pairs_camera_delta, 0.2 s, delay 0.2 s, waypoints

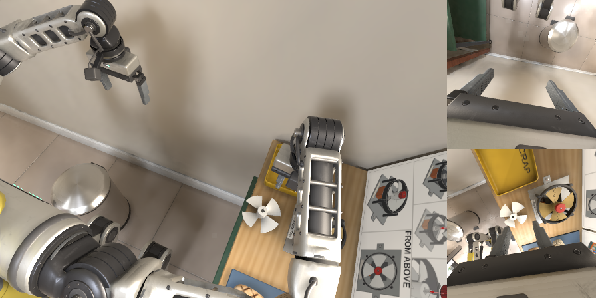R 157 91 627, -3 54 84, 88 42 -24, 46. L -257 -151 713, -2 54 84, -91 -36 21, 110. Base. Camera 749, 2 -54 -84

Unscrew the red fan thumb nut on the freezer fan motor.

R: position x=+30 y=+28 z=+1 rotation rx=-1.3 ry=+28.5 rz=+43.8 | L: position x=+0 y=+0 z=+0 | base forward=+0 left=+0 turn_left=+0.0
